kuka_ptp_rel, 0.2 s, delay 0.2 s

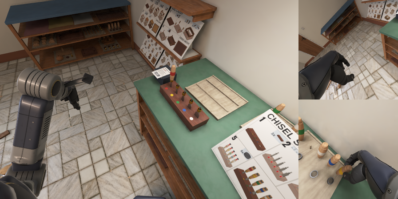R joints 85 80 -105 40 88 -36 11, 394 -768 101, 0 0 -100, 64 -77 0, 20, tips 15 29 124, 24 64 126, 7 63 125, -10 40 64, -21 39 58. L joints 53 42 -47 118 18 -110 33, 460 308 243, 0 0 -100, -91 -42 0, 17, tips 15 -25 125, 15 -69 126, 6 -43 74, -10 -41 66, -21 -39 59. Torso joints 611. Base. Camera 110 2 688, 65 3 -76, 4 -100 0

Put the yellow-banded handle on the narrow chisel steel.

R: PTP_REL {A1 1.38, A2 2.80, A3 -0.11, A4 4.75, A5 -1.52, A6 -2.42, A7 3.74}
R: GRIP(3.9)
R: SET_index({index_x -0.8, index_y -1.2, index_z -0.1})
R: SET_middle({middle_x -0.1, middle_y -1.0, middle_z 0.5})
R: SET_ring({ring_x 0.0, ring_y -0.1, ring_z -1.4})
R: SET_little({little_x -0.7, little_y 0.0, little_z -1.2})
L: PTP_REL {A1 -0.04, A2 0.03, A3 0.00, A4 -0.05, A5 -0.01, A6 0.01, A7 0.02}
